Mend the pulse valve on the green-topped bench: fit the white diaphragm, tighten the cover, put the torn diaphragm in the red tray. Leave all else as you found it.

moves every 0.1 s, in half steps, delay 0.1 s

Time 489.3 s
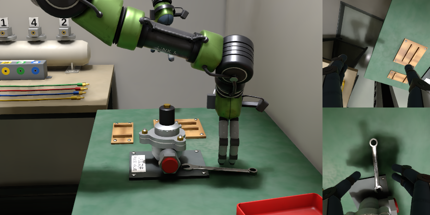C519 R531603473499600499496499400060t500461639i512537638m488538640e452512448 L496569587500600500532500405126t500575645i512427647m488426647e415520561

R492506499497500500500t500511491i500489492m500489491
R493504501t500511495i500489497m500490496
R493504501t500510498i500491499m500491499
R494506500499500498500t500506499m500494499
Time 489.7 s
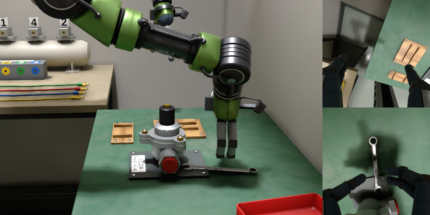C519 R530604473499600498496498400034t500474630i512524631m488525631e451512448 L496569587500600500532500405126t500575645i512427647m488426647e415520561

R493506498t500501499i500499499m500499499
R494506500t500505498i500496499m500496499
R494506500499500498500t500501500i500499500m500499500
R496506498t500505498i500496499m500496499
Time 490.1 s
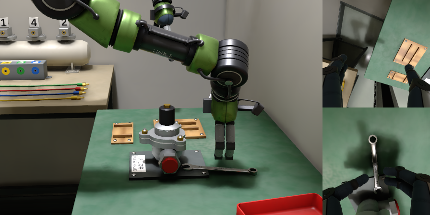C519 R529606473500600497496497400025t500478628i512520630m488521630e451513449 L496569587500600500532500405126t500575645i512427647m488426647e415520561

R496506498t500499501i500500501m500500501
R497506500t500502500i500498500m500498500
R497508500t500499502i500501501m500500501
R497508500t500500501
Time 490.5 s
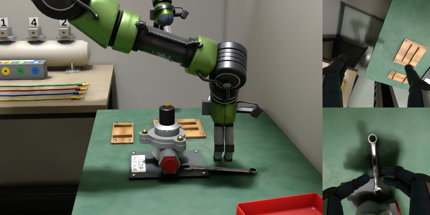C519 R529607473500600497496497400023t500479629i512519630m488520630e451513449 L496569587500600500532500405126t500575645i512427647m488426647e415520561

R497508500
R499506498
R497506500
R497508500
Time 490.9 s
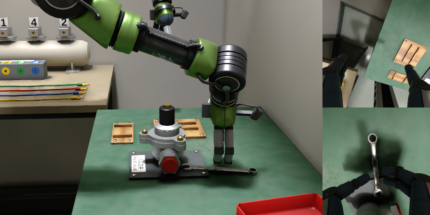C519 R529608473500600497496497400024t500479630i512520631m488520631e452512449 L496569587500600500532500405126t500575645i512427647m488426647e415520561

R497508500
R499506498
R499506498
R499506498
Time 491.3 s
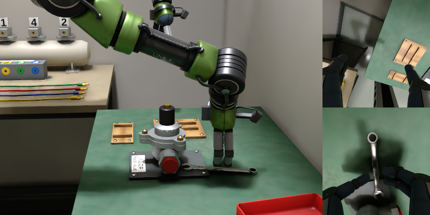C519 R529610473500600497496497400024t500479630i512520631m488520631e453512449 L496569587500600500532500405126t500575645i512427647m488426647e415520561

hold
hold
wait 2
R497502500
R497506500
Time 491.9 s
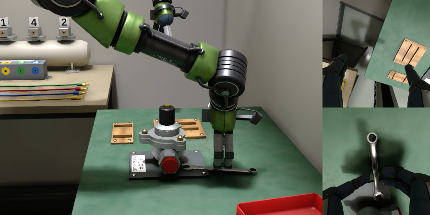C519 R529611473500600497496497400024t500479630i512520631m488520631e453511449 L496569587500600500532500405126t500575645i512427647m488426647e415520561

R497510500
R499512498
R497514500
R499512498
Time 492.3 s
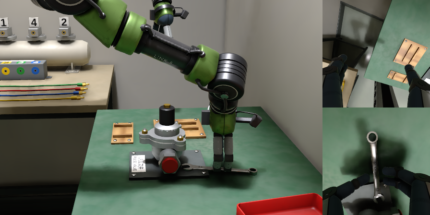C519 R529613473500600497496497400024t500479630i512520631m488520631e455510449 L496569587500600500532500405126t500575645i512427647m488426647e415520561

R497510500
R499508498
R497506500
R497504500
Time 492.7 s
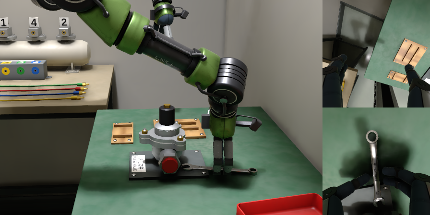C519 R529615473500600497496497400024t500479630i512520631m488520631e457509449 L496569587500600500532500405126t500575645i512427647m488426647e415520561

R497502500
hold
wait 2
R499500498
hold
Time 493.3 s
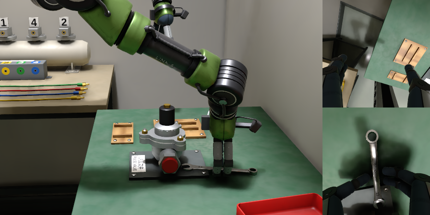C519 R529615473500600497496497400024t500479630i512520631m488520631e458509449 L496569587500600500532500405126t500575645i512427647m488426647e415520561

R499502498
R497502500
R497502500
R497502500
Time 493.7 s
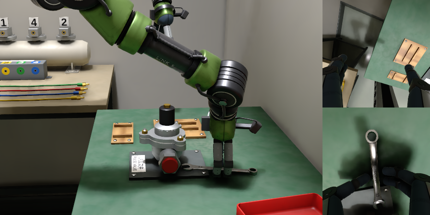C519 R529616473500600497496497400024t500479630i512520631m488520631e459508449 L496569587500600500532500405126t500575645i512427647m488426647e415520561

hold
hold
hold
Rt500505500i500495500m500495500
hold
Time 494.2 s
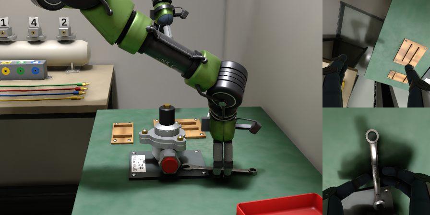C519 R529616473500600497496497400024t500479629i512520631m488520631e459508450 L496569587500600500532500405126t500575645i512427647m488426647e415520561

R497500497i500495500m500495500
Rt500505501i500495500m500495500
Ri500495500m500495500
Rt500504501i500495500m500495500
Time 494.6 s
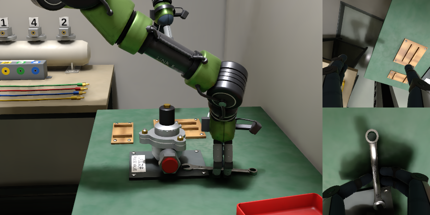C519 R529616473500600497496497400012t500485629i512514631m488514631e459508449 L496569587500600500532500405126t500575645i512427647m488426647e415520561

Rt500501499i500499499m500499499
Rt500504497i500497498m500497498
Rt500508494i500494496m500494496
Rt500510494i500493496m500493496
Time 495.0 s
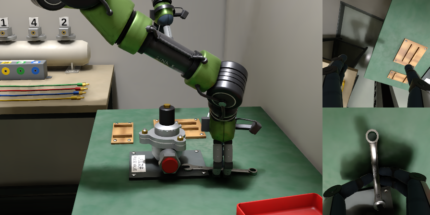C519 R529616473500600497496497400009t500487629i512513631m488513631e459508449 L496569587500600500532500405126t500575645i512427647m488426647e415520561

R497500500t500509495
hold
Ri500493496m500493496
R497500500
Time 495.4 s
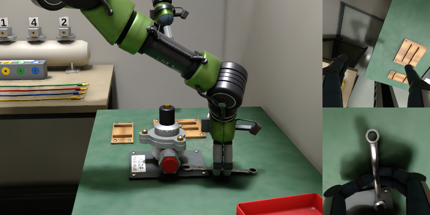C519 R529617473500600497496497400008t500488628i512513630m488513630e459508449 L496569587500600500532500405126t500575645i512427647m488426647e415520561

hold
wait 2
R499502498
hold
R497500500
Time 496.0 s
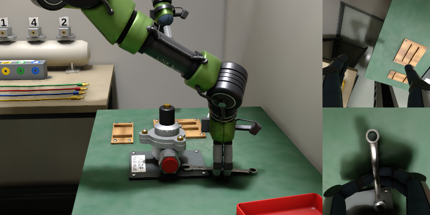C519 R529617473500600497496497400008t500488628i512513630m488513630e460508450 L496569587500600500532500405126t500575645i512427647m488426647e415520561

hold
hold
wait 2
R497496500
R497490500
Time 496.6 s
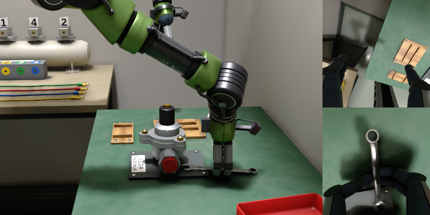C519 R529617473500600497496497400008t500488628i512513630m488513630e460508450 L496569587500600500532500405126t500575645i512427647m488426647e415520561

R500484500
R504478499
R513476499
R518474500
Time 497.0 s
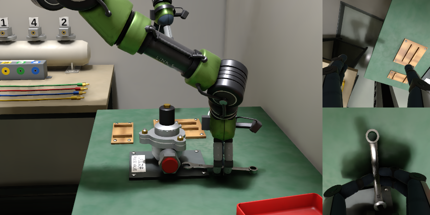C519 R530614473500600497496497400008t500488628i512513630m488513630e458509449 L496569587500600500532500405126t500575645i512427647m488426647e415520561

R523474502
R521476500
R516482500
R510488499
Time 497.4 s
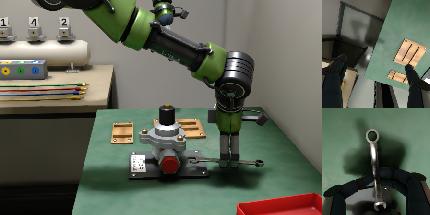C519 R534611473500600497496497400008t500488628i512513630m488513630e460508450 L496569587500600500532500405126t500575645i512427647m488426647e415520561

hold
Rt500507497
hold
hold
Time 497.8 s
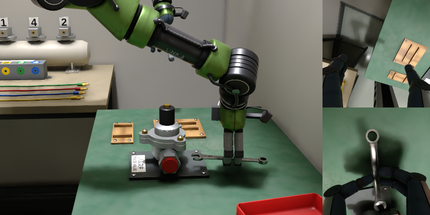C519 R534610473500600497496497400008t500487628i512513630m488513630e461507450 L496569587500600500532500405126t500575645i512427647m488426647e415520561

R500474503500498497500
R504450507503494495500
R503420519505492493500
R501404528506488492500
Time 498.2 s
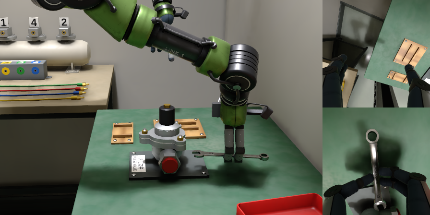C519 R535605474502600498498498400008t500487629i512513630m488513630e456510449 L496569587500600500532500405126t500575645i512427647m488426647e415520561

R496414541505476493500
R489436549502464496500
R485458558502456499500
R480468565500454500500
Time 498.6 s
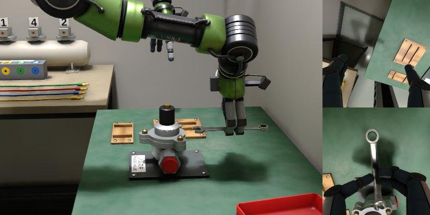C519 R535592481506600500512500401008t500487629i512513630m488513630e451512451 L496568587500600500532500405126t500575645i512427647m488426647e415520561

R478474569500452500500
R475474569500452500500
R475474569501452502500
R472476569501452502500
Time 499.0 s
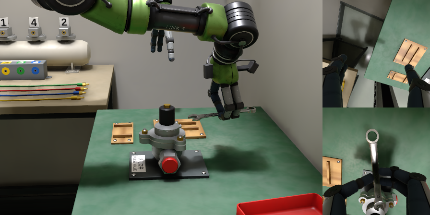C519 R531587493506600502540499408008t500487629i512513630m488513630e453511456 L496569587500600500532500405126t500575645i512427647m488426647e415520561

R467480566501452502500
R459486562500452500500
R448490556500452500500
R437496552500452500500
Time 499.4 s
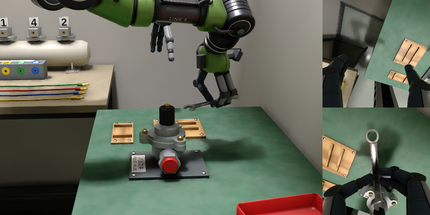C519 R525584504505600503564500423008t500487629i512513630m488513630e454510460 L496569587500600500532500405126t500575645i512427647m488426647e415520561

R430500550501452502500
R426502549501452502500
R426504546501452502500
R423504546500452500500
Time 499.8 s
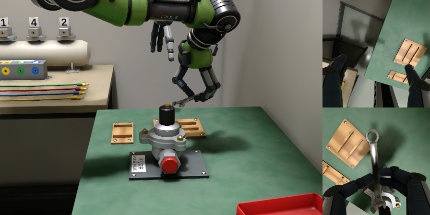C519 R514585513503600505583500444008t500487629i512513630m488513630e449511464 L496569587500600500532500405126t500575645i512427647m488426647e415520561

R420508545500454500500
R415514545500454500500
R405524543501456502500
R398532544501458502500
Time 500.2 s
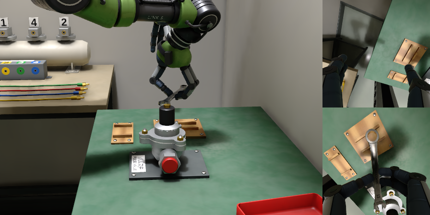C519 R500587521502600505595500469008t500487629i512513630m488513630e443513466 L496569587500600500532500405126t500575645i512427647m488426647e415520561

R391538542500460500500
R388544542500462500500
R391552539500466500500
R400562534501470502500
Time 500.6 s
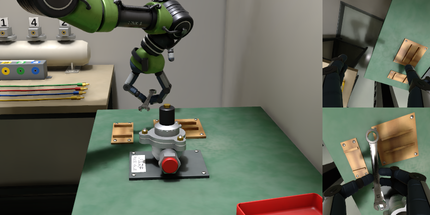C519 R481593528501600505600500493008t500487629i512513630m488513630e436515468 L496569587500600500532500405126t500575645i512427647m488426647e415520561

R419566526501478502500
R438564517501484502500
R463556509
R481546503
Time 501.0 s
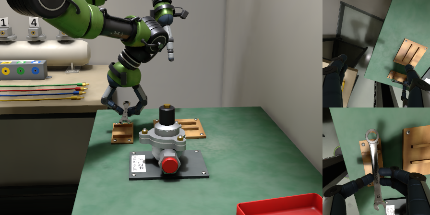C519 R468605532499600505600500506008t500487629i512513630m488513630e434515471 L496569587500600500532500405126t500575645i512427647m488426647e415520561

R494534500
R497526497
hold
hold
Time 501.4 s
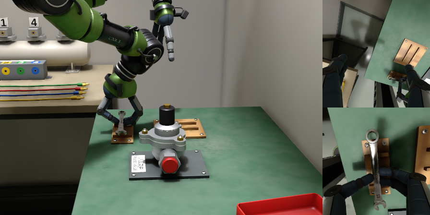C519 R467611533499600506600501506008t500487629i512513630m488513630e436514473 L496569587500600500532500405126t500575645i512427647m488426647e415520561

hold
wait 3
R499500496
Rt500508495i500493497m500493497
hold
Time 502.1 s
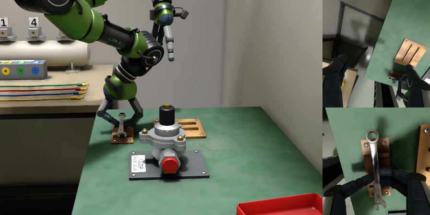C519 R467612532499600506600501506008t500487629i512513630m488513630e436514473 L496569587500600500532500405126t500575645i512427647m488426647e415520561

hold
hold
R501502502
R503504503
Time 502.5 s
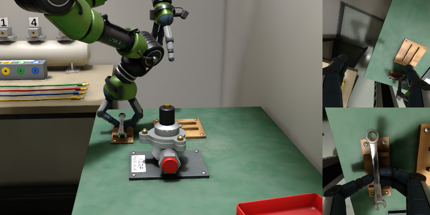C519 R467612532499600506600501506008t500487628i512513630m488513630e436514473 L496569587500600500532500405126t500575645i512427647m488426647e415520561

R503508503
R500508500
R500508500
R499506498
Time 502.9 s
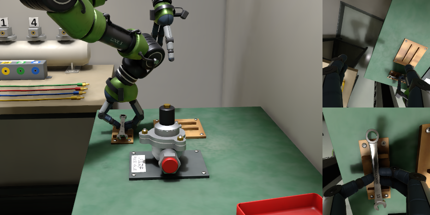C519 R467613533499600506600501506008t500487628i512513630m488513630e437512475 L496569587500600500532500405126t500575645i512427647m488426647e415520561

R499504498
hold
R499502498
hold
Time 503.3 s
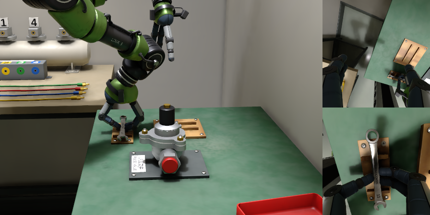C519 R467614533499600506600501506008t500487628i512513630m488513630e438512475 L496569587500600500532500405126t500575645i512427647m488426647e415520561

R497502500
hold
hold
hold
Rt500506497i500494497m500494497
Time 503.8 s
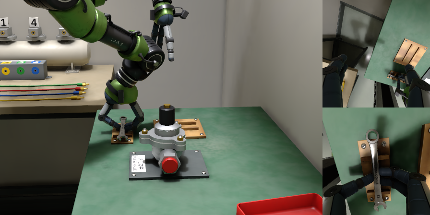C519 R467614533499600506600501506008t500488628i512513630m488513630e438512476 L496569587500600500532500405126t500575645i512427647m488426647e415520561

Rt500502499i500498499m500498499
Rt500499500i500501500m500501500
Rt500498500i500502500m500502500
Rt500497500i500503500m500503500
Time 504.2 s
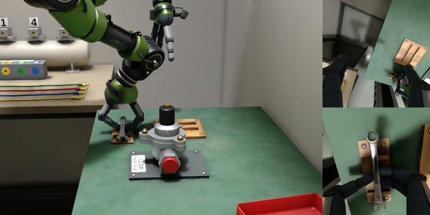C519 R467614533499600506600501506011t500486629i512514630m488514631e438512476 L496569587500600500532500405126t500575645i512427647m488426647e415520561

Rt500496500i500504500m500504500
Rt500494500i500505500m500505500
hold
Rt500497501
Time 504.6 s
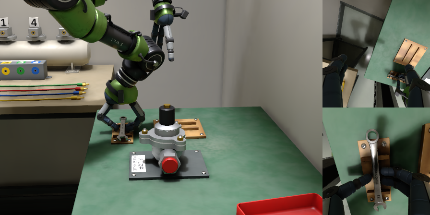C519 R467615533499600506600501506021t500480629i512519630m488519631e438512476 L496569587500600500532500405126t500575645i512427647m488426647e415520561

hold
hold
R497490497
R497480497
R497464497
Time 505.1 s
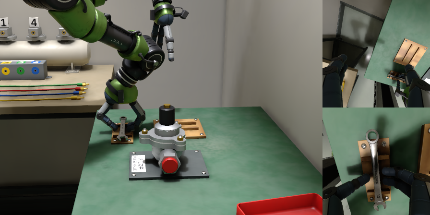C519 R467613533499600506600501506023t500479630i512520631m488520631e437512475 L496569587500600500532500405126t500575645i512427647m488426647e415520561

R497450497
R500440497
R499440498
R499456498
